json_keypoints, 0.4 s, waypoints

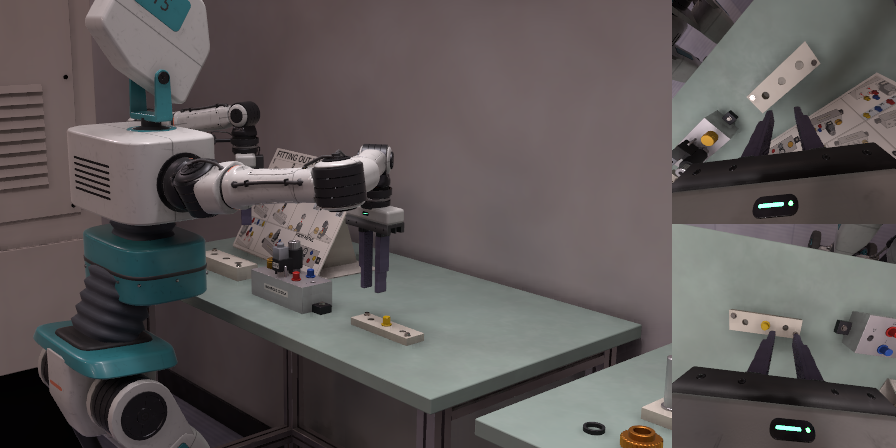R 380 -347 913, 0 1 -100, -2 100 1, 32. L 412 180 956, 0 0 -100, 52 85 0, 38. Base. Camera -839 -1777 1462, 60 77 -22, 79 -62 0
{"right": {"points": [380.0, -348.5, 1033.0, 380.6, -373.4, 912.7, 379.6, -320.9, 913.3]}, "left": {"points": [412.3, 180.1, 1076.2, 427.5, 205.1, 956.2, 397.0, 155.4, 956.1]}, "base": [0.0, 0.0, 0.000]}

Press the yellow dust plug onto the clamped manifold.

{"right": {"points": [380.4, -391.2, 1005.1, 381.0, -417.2, 885.1, 380.0, -364.8, 885.2]}, "left": {"points": [412.3, 180.0, 1076.2, 427.6, 205.1, 956.2, 397.0, 155.4, 956.1]}, "base": [0.1, 0.1, 0.000]}
